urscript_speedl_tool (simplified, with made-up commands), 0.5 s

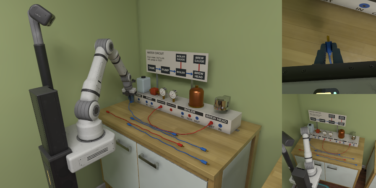R -107 581 1551, 13 96 23, 89 -1 -46, 14. Base. Camera 652, -2 32 95, 100 5 0

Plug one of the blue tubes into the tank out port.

speedl(in_tool([0.106, -0.039, 0.067, -0.14, 0.00, 0.54]), a=5)
rq_move(254)
set_base([0.000, 0.000, 0.000])
